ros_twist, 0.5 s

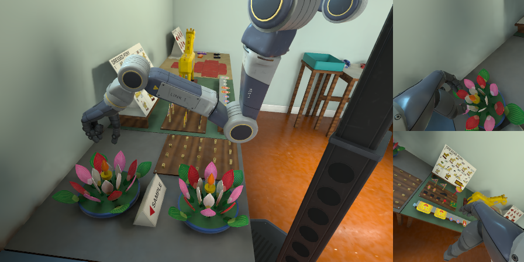R 362 -400 401, 0 0 -100, 91 42 0, 96, tips 15 -12 123, 21 106 124, 4 106 125, -13 107 122, -28 104 102. L 414 451 232, -2 3 -100, -84 -54 0, 35, tips 15 -22 125, 24 -72 126, 7 -72 126, -10 -41 66, -21 -39 59. Base. Camera -132 666 604, 57 -63 -53, -72 -69 5

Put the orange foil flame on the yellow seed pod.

right_twist: {linear: {x: -0.001, y: 0.000, z: 0.000}, angular: {x: 0.00, y: 0.00, z: 0.00}}
right_gripper: {position: 0.096}
right_thumb: {thumb_x: 0.000, thumb_y: 0.000, thumb_z: 0.000}
right_index: {index_x: 0.000, index_y: 0.000, index_z: 0.000}
right_middle: {middle_x: 0.000, middle_y: 0.000, middle_z: 0.000}
right_ring: {ring_x: 0.000, ring_y: 0.000, ring_z: 0.000}
right_little: {little_x: 0.000, little_y: 0.000, little_z: 0.000}
left_twist: {linear: {x: -0.051, y: -0.056, z: 0.057}, angular: {x: 0.00, y: 0.00, z: 0.00}}
left_gripper: {position: 0.035}
left_thumb: {thumb_x: 0.000, thumb_y: 0.000, thumb_z: 0.000}
left_index: {index_x: 0.000, index_y: 0.000, index_z: 0.000}
left_middle: {middle_x: 0.000, middle_y: 0.000, middle_z: 0.000}
left_ring: {ring_x: 0.000, ring_y: 0.000, ring_z: 0.000}
left_little: {little_x: 0.000, little_y: 0.000, little_z: 0.000}
cmd_vel: {linear: {x: 0.000, y: 0.000}, angular: {z: 0.000}}
